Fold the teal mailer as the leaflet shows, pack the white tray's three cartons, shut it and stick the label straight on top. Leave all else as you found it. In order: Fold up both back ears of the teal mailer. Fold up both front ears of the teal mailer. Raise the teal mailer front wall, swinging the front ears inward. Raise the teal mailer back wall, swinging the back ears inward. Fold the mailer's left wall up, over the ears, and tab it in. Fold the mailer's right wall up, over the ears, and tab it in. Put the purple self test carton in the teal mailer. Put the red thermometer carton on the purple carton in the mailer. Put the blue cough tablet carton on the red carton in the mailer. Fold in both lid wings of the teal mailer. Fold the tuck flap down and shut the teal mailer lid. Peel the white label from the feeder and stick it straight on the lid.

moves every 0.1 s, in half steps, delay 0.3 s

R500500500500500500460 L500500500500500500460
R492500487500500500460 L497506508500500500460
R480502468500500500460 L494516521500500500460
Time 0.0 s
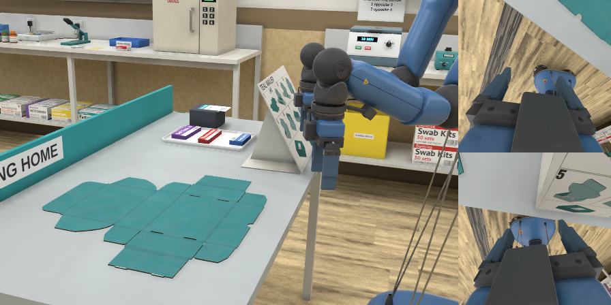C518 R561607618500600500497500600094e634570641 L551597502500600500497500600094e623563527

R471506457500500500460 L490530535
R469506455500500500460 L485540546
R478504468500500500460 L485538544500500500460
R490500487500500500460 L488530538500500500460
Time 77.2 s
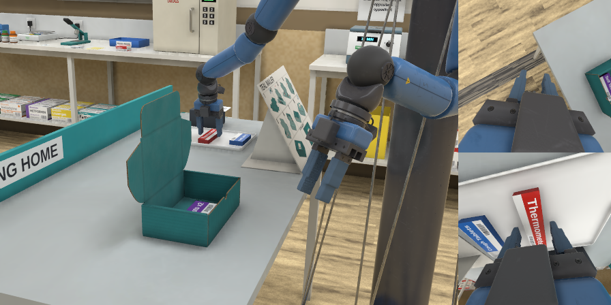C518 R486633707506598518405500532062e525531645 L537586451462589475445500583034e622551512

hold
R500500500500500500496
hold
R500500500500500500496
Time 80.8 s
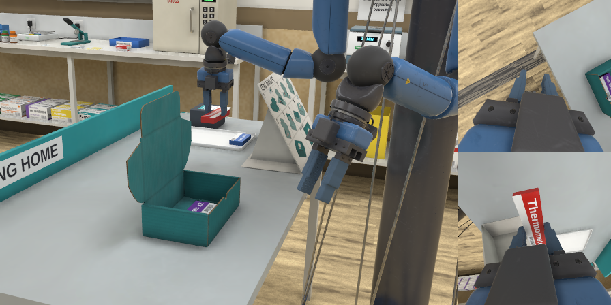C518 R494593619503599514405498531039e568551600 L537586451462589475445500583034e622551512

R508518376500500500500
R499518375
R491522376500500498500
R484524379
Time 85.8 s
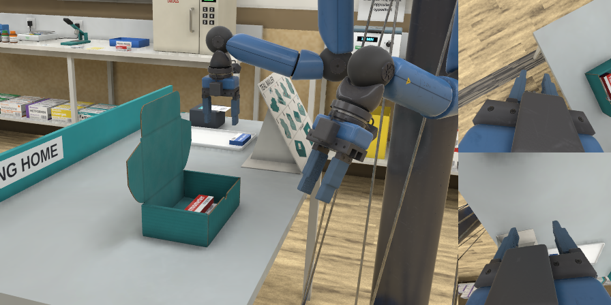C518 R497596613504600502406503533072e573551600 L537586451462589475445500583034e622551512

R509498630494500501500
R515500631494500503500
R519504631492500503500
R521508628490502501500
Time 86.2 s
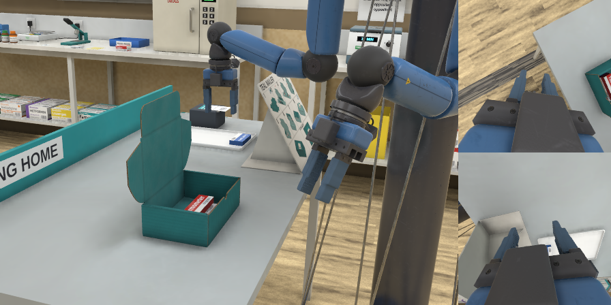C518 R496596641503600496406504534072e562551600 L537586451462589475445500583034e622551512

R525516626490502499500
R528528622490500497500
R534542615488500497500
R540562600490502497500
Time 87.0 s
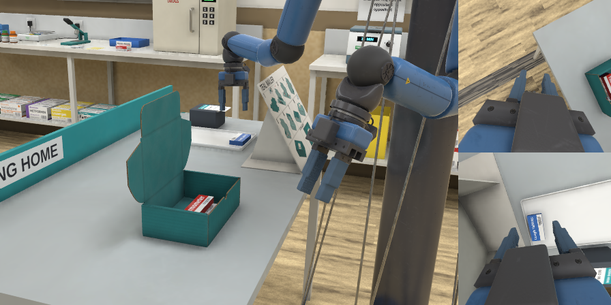C518 R508609692503598479406511534072e544544632 L537586451462589475445500583034e622551512

R509514507
R502504502
hold
hold
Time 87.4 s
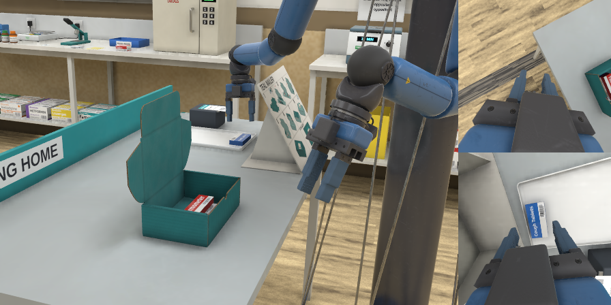C518 R514619699504597476406512533072e543539642 L537586451462589475445500583034e622551512

R500518500500502500500
R500536500
R500546502500502500500
R498548500
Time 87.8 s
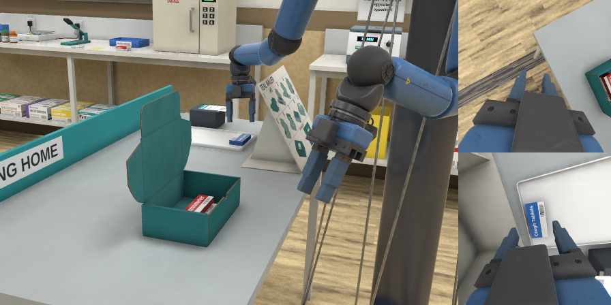C518 R514619699504597477406511534072e543539642 L537586451462589475445500583034e622551512

R500540500
R500534500
R500522500
R500510500
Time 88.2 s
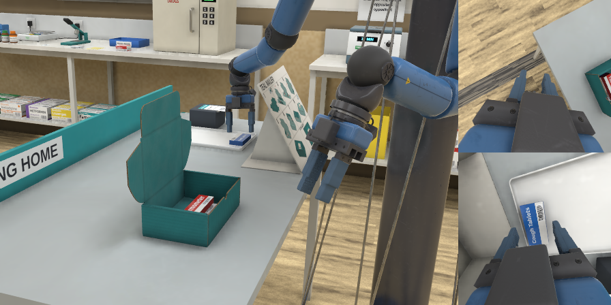C518 R513630699504597476407512535072e541536647 L537586451462589475445500583034e622551512

R500504500
hold
hold
R500500500500500500496
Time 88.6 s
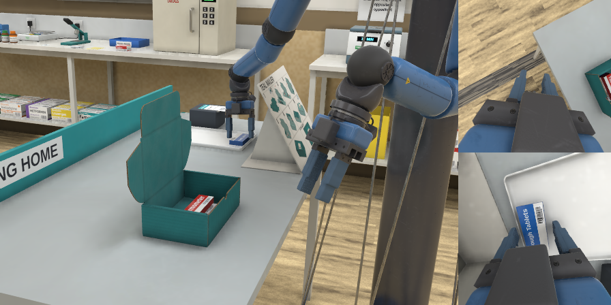C518 R514634699503597477407512535072e539533651 L537586451462589475445500583034e622551512

hold
hold
R500498500500500500496
hold
R500500500500500500496
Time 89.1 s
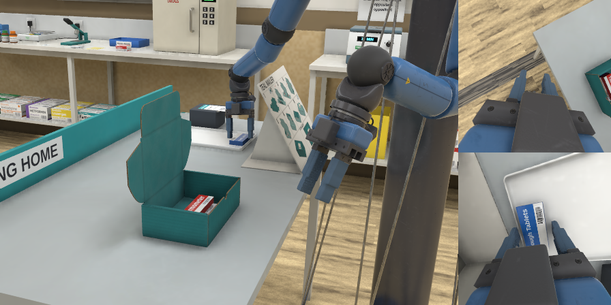C518 R513634699503597477407512535068e538532652 L537586451462589475445500583034e622551512

hold
R500500500500500502496
hold
R502500500500500500496
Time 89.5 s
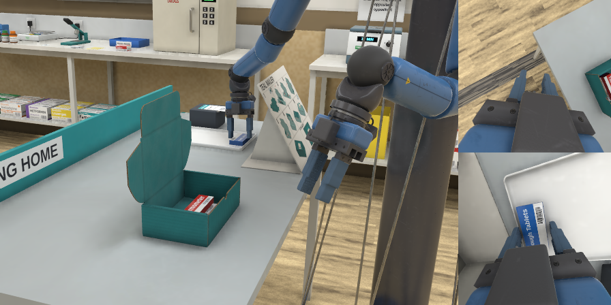C518 R513634699504597477407512535060e538532652 L537586451462589475445500583034e622551512

hold
R500498500500500500496
hold
R500500500500500500496
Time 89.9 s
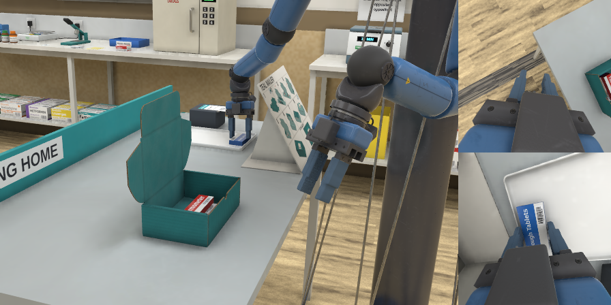C518 R514634699503597477407511535052e539533652 L537586451462589475445500583034e622551512

hold
R500498500500500500496
hold
R500500500
R500500500500500500505
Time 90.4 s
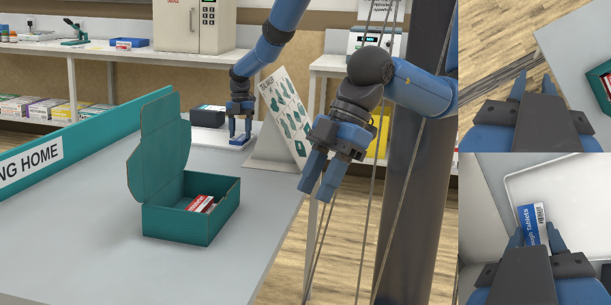C518 R514634699503597477407511535049e539533652 L537586451462589475445500583034e622551512

hold
hold
R500476500
R500448500
R500424498
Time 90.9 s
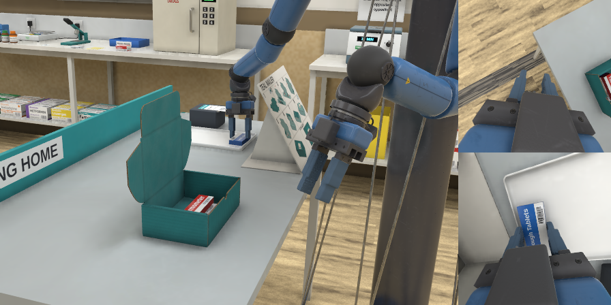C518 R513634699503597477407511535049e539533651 L537586451462589475445500583034e622551512

R499408492
R491406471500500502500
R480410448500500504500
R475424422502500504500
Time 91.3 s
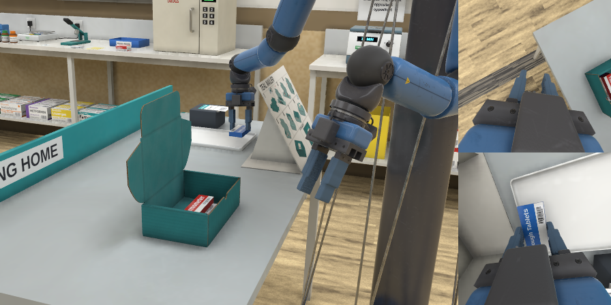C518 R513624699503597477407511535049e542538644 L537586451462589474445500583034e622551512

R470442399505500505500
R470464383505498505500
R471478376504498502500
R469488377504500500500
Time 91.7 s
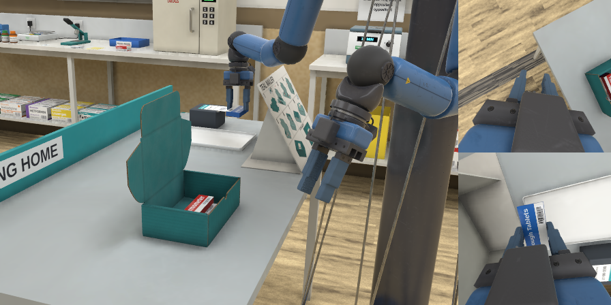C518 R510604689500598480407508535049e546545630 L537586451462589474445500583034e622551512

R469492377504500500500
R469496377
R471498375500500498500
R475496374500500496500
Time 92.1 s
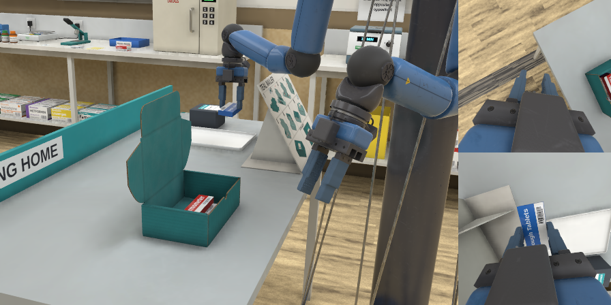C518 R503599662499599484406504534049e554551610 L537586451462589475445500583034e622551512

R479496374500498496500
R485498371
R491498370498500498500
R499500371496500500500
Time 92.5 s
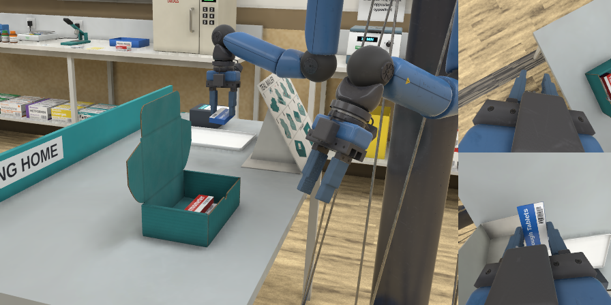C518 R497598635501599486406506534049e563551600 L537586451462589474445500583034e622551512

R505500371
R509502370496500502500
R511506372496498502500
R505510371494498503500
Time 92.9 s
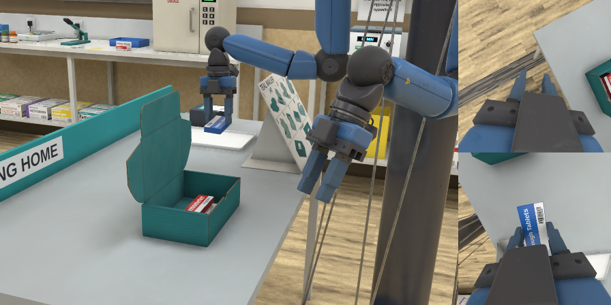C518 R495597607502599487406507533049e571551599 L537586451462589475445500583034e622551512

R497516371494500503500
R487522373494500503500
R475528374492498503500
R462532382492498503500
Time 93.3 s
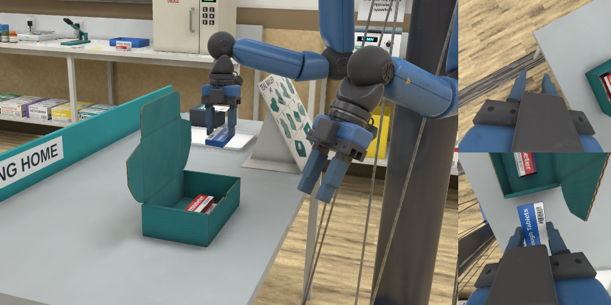C518 R497598579501599485406505532049e574550604 L537586451462589475445500583034e622551512

R451532389494500501500
R453526409494500501500
R462518434
R477510462496500500500
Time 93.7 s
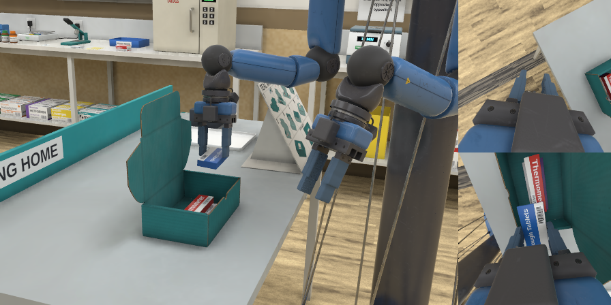C518 R492604552499598482405505531049e562551602 L537586451462589475445500583034e622551512

R490504485
R498502496
hold
hold
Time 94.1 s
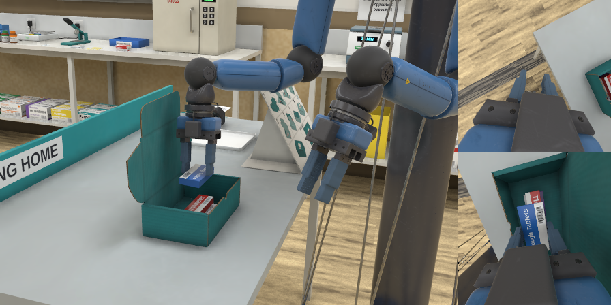C518 R484609537499598479405506531049e551550594 L536586451462589475445500583034e622551512

hold
R500520500500500500490
R502542502
R500556502
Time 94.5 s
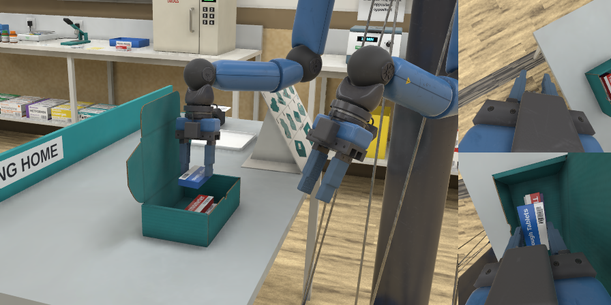C518 R483609536499598478405506531049e550550594 L537586451462589475445500583034e622551512

R500558500
R500548500
R500534500
R500518500
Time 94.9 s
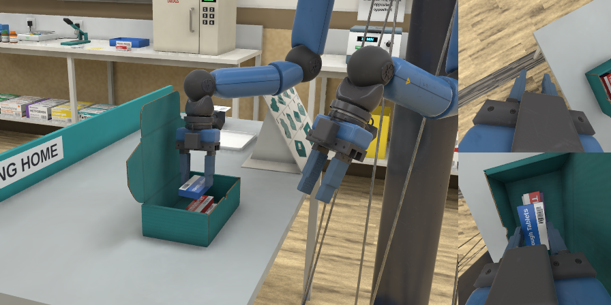C518 R483617536499598478405506531049e550550593 L537586451462589475445500583034e622551512

R500506500500500500518
hold
hold
hold
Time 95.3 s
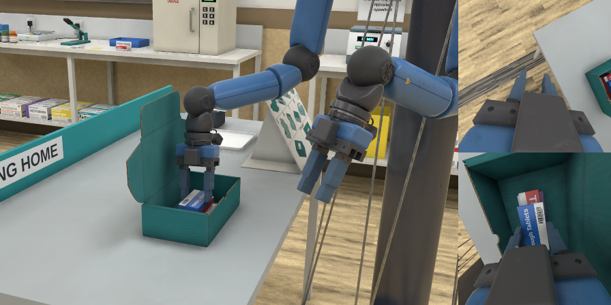C518 R483626536499598478405506531048e549550593 L537586451462589475445500583034e622551512

hold
hold
R502476500
R502452500
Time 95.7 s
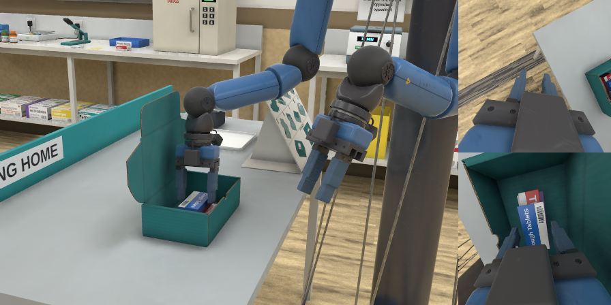C518 R483626536499598478405506531066e548550592 L537586451462589475445500583034e622551512

R506432499
R512422497498496500500
R521440491490486499500
R532466484480474500500
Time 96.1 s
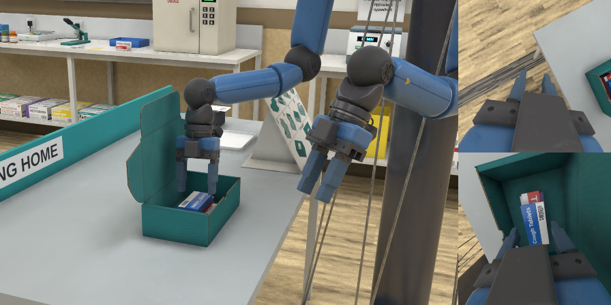C518 R483619536499598478405506531066e550550593 L537586451462589475445500583034e622551512

R538480481476470501500
R538486483480472500500
R525492489488482499500
hold
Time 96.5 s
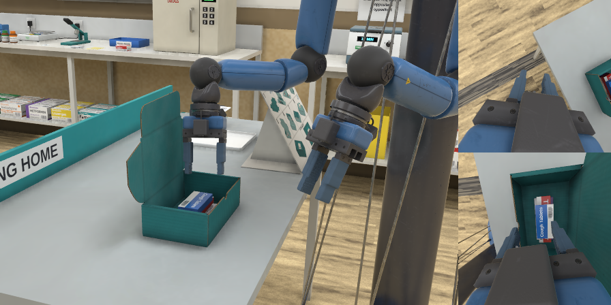C518 R489607534502595468402507517066e554551596 L537586451462589475445500583034e622551512

hold
hold
B500502497
B501506489
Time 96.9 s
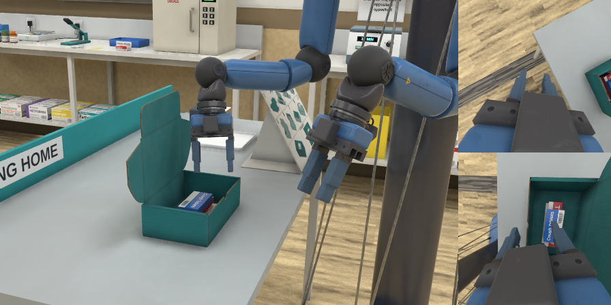C518 R494606532506592462401509506066e557551598 L537586451462589475445500583034e622551512

B503512478
B504518467
B505523457
B506527447
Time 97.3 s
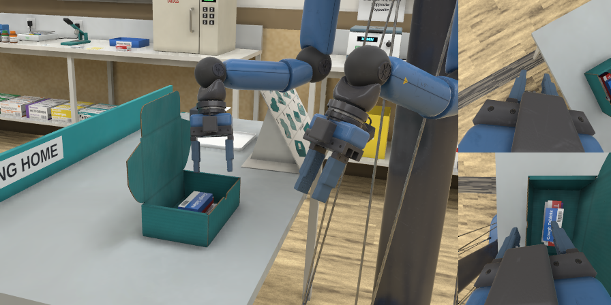C518 R493606533505592461401509508066e558551598 L535585452461589475447500585034e622551511

B507531439
B508535433
B509537429
B509538425
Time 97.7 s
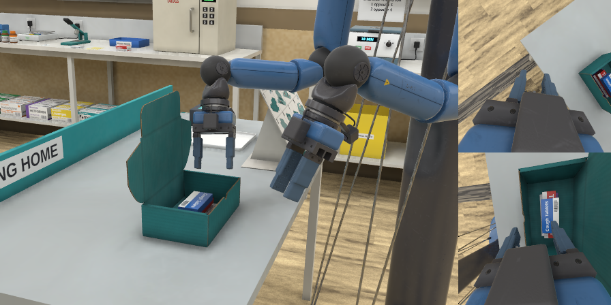C518 R493606539499592461403509523066e565551595 L523586453458589481459500591034e618551500

B509539424
B510539424
B510538427
B509535431
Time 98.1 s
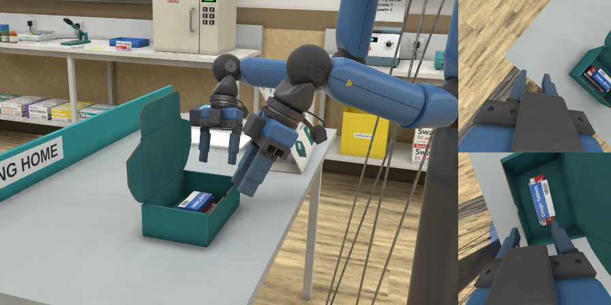C518 R496606550491592462411509544066e578551588 L505586459455589491481500598034e608551484

B507532438
B506528445
B505524453
B504519463
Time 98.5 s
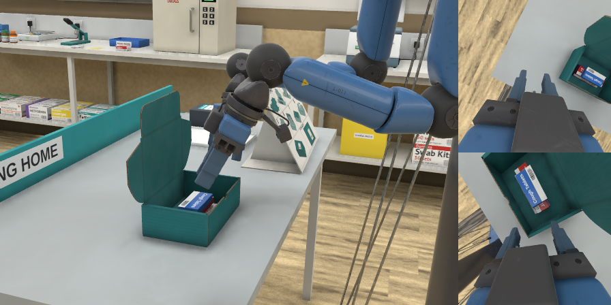C518 R499606559482592465422509562066e589551577 L488586468454589502503500600034e595551470

B503513474
B501507485
hold
hold
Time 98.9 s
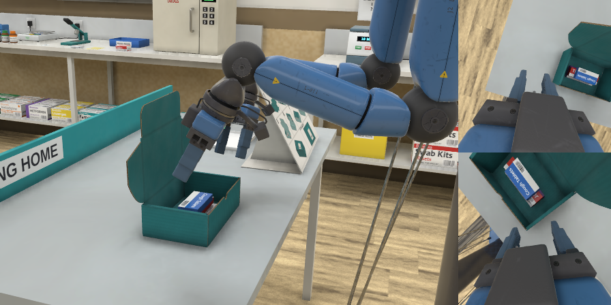C518 R503606564478592468431509572066e594551570 L479586475455589508516500599034e584551462

hold
hold
hold
hold
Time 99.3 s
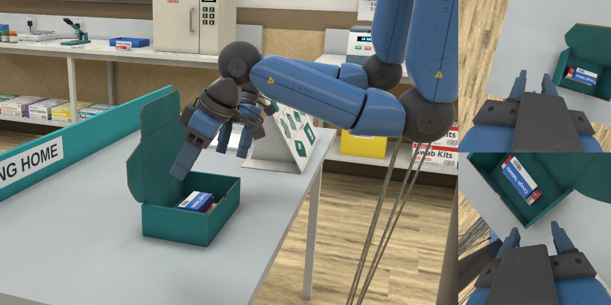C518 R503606565477592468433509573066e595551568 L479586477455589508518500598034e582551461

hold
R500498500e500508500 L500498500e498508500
Re500516500 Le496516500
Re500524500 Le492524501
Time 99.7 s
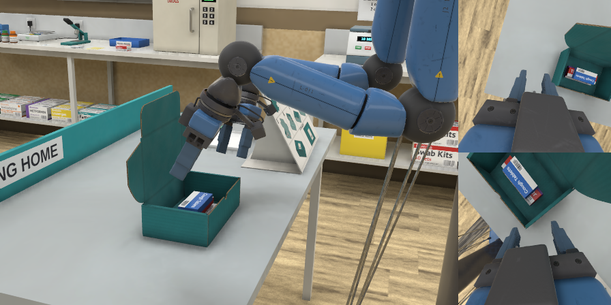C518 R503606565478592468433509573066e595551569 L479586477455589508518500598034e583551461

Re498530500 Le490530501
R500498500e498536500 L500498500e488536501
Re496536500 L500498500e488536501
Re496534500 Le486534502
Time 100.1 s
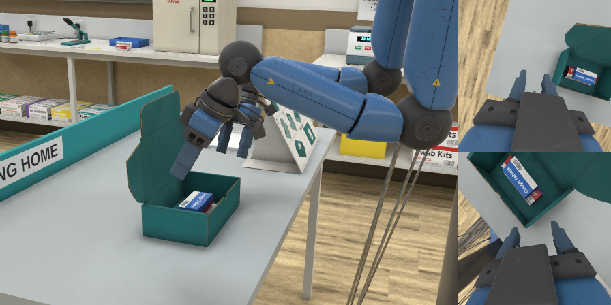C518 R504606565477592468433509573066e595554568 L479586477455589508518500598034e582554461

R500500500e496530500 L500500500e488530501
Re496524500 Le490524501
hold
L500500500
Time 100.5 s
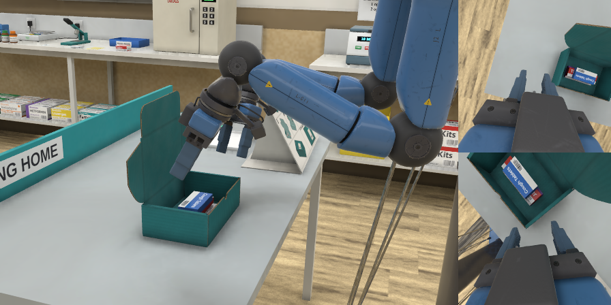C518 R503606565477592469433509573066e595562569 L479585477455589508518500598034e579562462

hold
hold
hold
R497498506498498502468 L487502510502518502500
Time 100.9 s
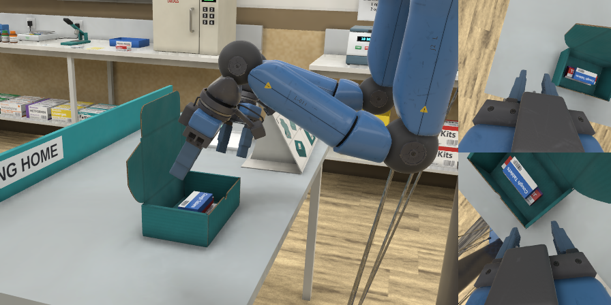C518 R503606565477592468433509573066e594565569 L479585477455589508518500598034e578565462

R493492511498496502500 L474502517506538503500
R488488516496494502500 L468502520506544503500
R484486520496492504500 L468502520506544503500
R483484526495490507500 L468502522507544505500
R481482528495490507500 L470502522509544505500
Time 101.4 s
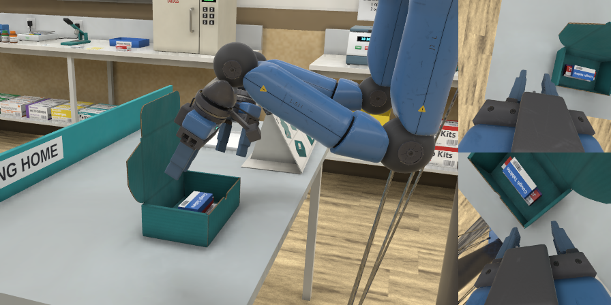C518 R503605566477592467431509572066e593565569 L476586479455588517532498595034e575565462

R478478533495488507500 L472500521508544503500
R476476533493486507500 L472500519506544503500
R472476534491486507500 L472502519507544505500
R470478536493486509500 L470502522507544505500
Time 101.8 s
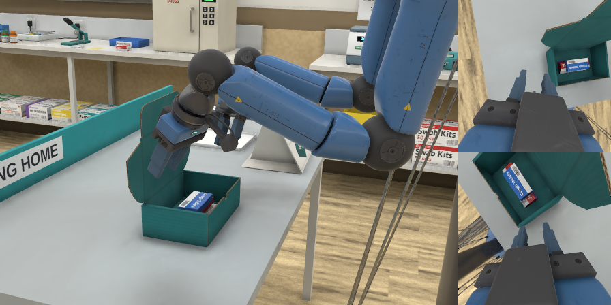C518 R499601571476589462426508567034e588564571 L469587483462585536562495578034e566564461

R472478534493486509500 L472500521506542503500
R471478530493484509500 L474500519506542503500
R471478528493484509500 L476500519507544505500
R473480523491486507500 L476500521507544505500
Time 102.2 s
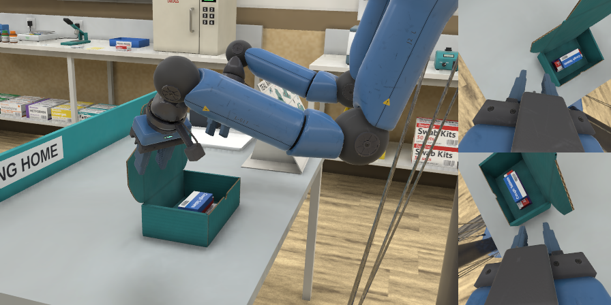C518 R493596579475585454419507558034e580563576 L462587488474582551585494553034e554561460

R472482517491486507500 L478500521506544503500
R473482511493484509500 L478498521506544503500
R474484505493484509500 L478498521507544505500
R478486501491486509500 L480498518507542505500
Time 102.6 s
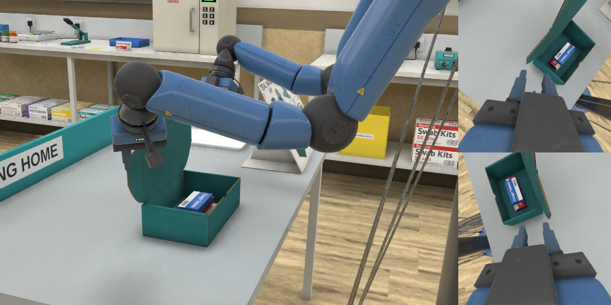C518 R486592585476581446412505548034e571559582 L457587492491578562598495521034e541555459

R481490496493488507500 L484498518506540503500
R487492495496492504500 L486498518506536503500
R493494495498496502500 L491500511502524504500
R498498498498498502500 L498500504500510502500
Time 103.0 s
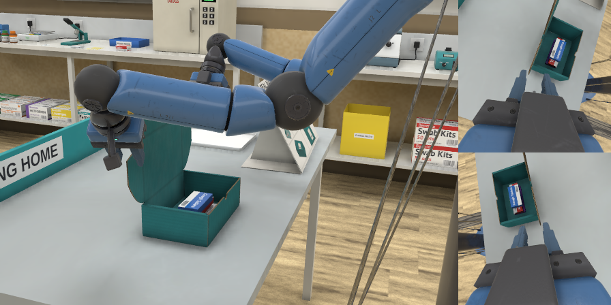C518 R481588587477575438407502536034e564556586 L452587497510575566599498487034e526545460

hold
L500498500500500500500
hold
hold
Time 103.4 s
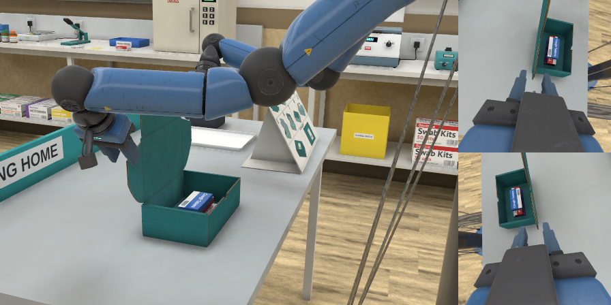C518 R478587586479573435405501532034e562554587 L450587500522573565595500469034e517537461

hold
hold
L504498500
L508496499
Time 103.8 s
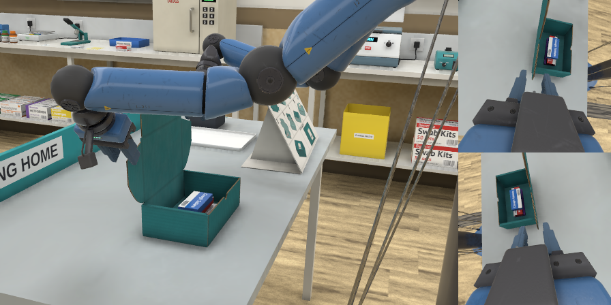C518 R479587586478573435405500532034e562554587 L450587500522573565595500468034e517537461

hold
hold
hold
R494512487500498500496 L503514512500502500496
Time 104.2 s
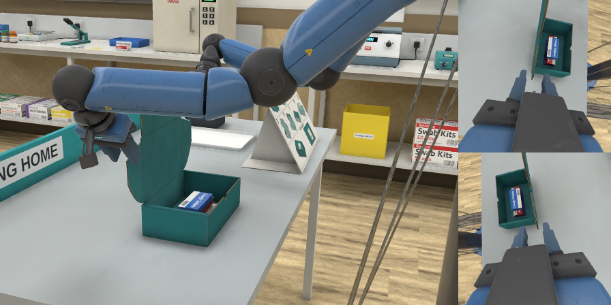C518 R479587586478573435405500532034e562554587 L450587500522573565595500468034e517538461

R489526473500498500492 L507530523500502500492
R486534469500498498500 L509538527
R486534469 L509536527500500498500
R489530473 L509530525
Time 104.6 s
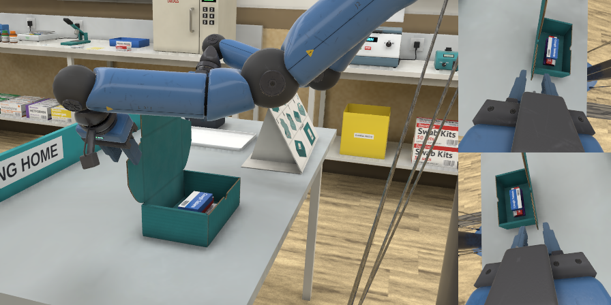C518 R478588585479573435405500532034e562554587 L451588501522573565595500468034e517538462

R493524479 L506522519
R499512488 L505514511
hold
hold
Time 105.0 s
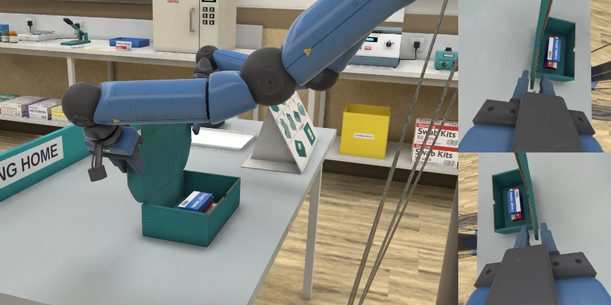C518 R475596578480573435405501531026e560554585 L452596507523573564595499467026e517538465

R500498500500500500474 L500498500500500500474
hold
hold
hold
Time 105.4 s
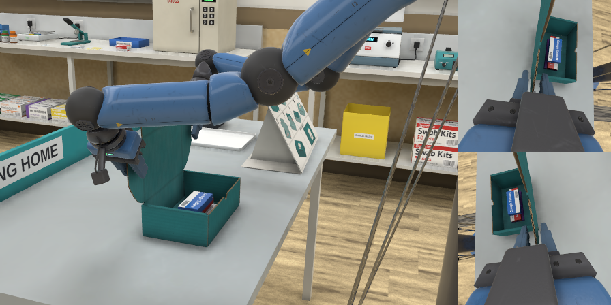C518 R475597577480573435405501531026e561555584 L453597508523573564595499468026e518538465

hold
hold
hold
hold
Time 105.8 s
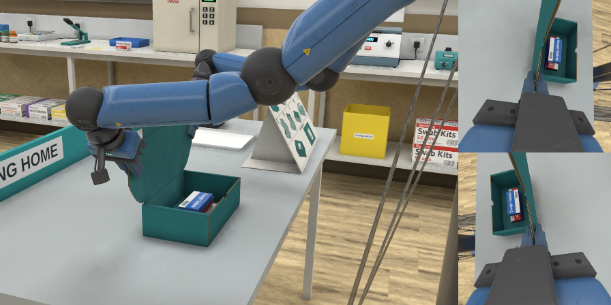C518 R475597577480573435405501531007e560555584 L453597508523573564595499467007e518538465

hold
hold
hold
R502498502
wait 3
R506498497500516500500 L506500497500484500500
R510498497500532500500 L509500495500466500500
R513498494500538500500 L516498496498462502500
R513498492500538500500 L516498496500462502500
